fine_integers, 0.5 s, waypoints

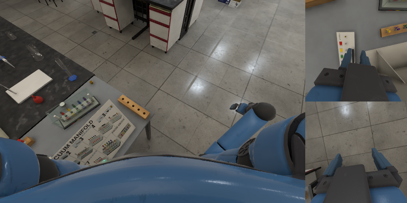R 357 -529 225, 37 -30 -88, -63 -78 0, 94. L 156 584 193, 23 13 -96, 48 -88 0, 29. Base. Camera 95 -4 885, 48 -3 -88, -6 -100 0
35685,-52892,22522,27287,-9648,6866,9400,15614,58426,19289,-29468,-7563,-4038,2932,0,0,0

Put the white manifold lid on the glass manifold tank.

35698,-52848,22553,27287,-9647,6862,9400,9368,54821,9789,-28559,-10109,-3604,2932,-1,10,3
